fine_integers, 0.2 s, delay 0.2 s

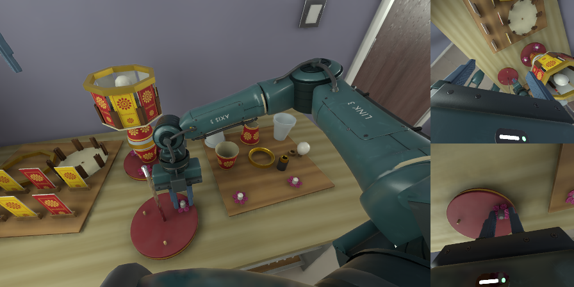R 384 -62 39, -20 3 -98, -18 -98 1, 28. L 523 211 373, 0 0 -100, 50 -86 0, 110. Base. Head -24 41. Camera 106 -34 480, 69 -30 -66, -40 -92 0
38431,-6152,3868,-30999,2807,3177,2758,52272,21060,37295,-30314,-8168,-41,11000,0,0,0,-4111,7215

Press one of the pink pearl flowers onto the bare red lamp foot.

38375,-5990,5007,-30972,2780,3129,2984,52308,21105,37297,-30320,-8165,-41,11000,-24,10,2,-4111,7213
